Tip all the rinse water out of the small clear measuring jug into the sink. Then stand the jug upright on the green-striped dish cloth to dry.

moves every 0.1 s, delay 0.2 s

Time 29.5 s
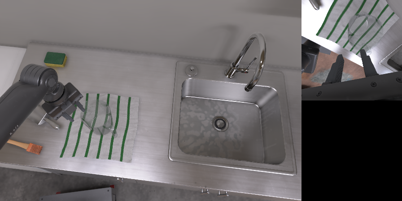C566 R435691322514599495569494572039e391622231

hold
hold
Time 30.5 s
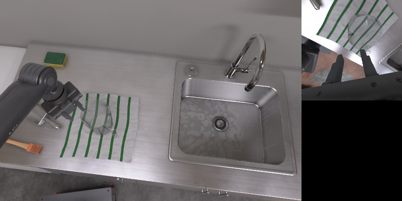C566 R435691322514599494569494572039e391622231

hold
hold
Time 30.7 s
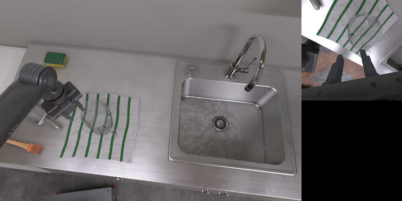C566 R435691322514599495569494572039e391622231

hold
hold
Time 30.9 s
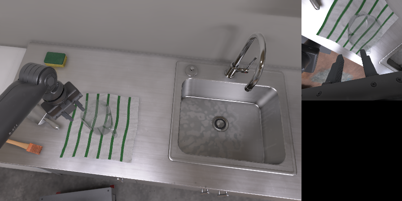C566 R435691322514599495569494572039e391622231

hold
hold
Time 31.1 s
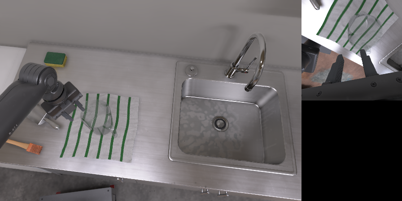C566 R435691322514599495569494572039e391622231

done
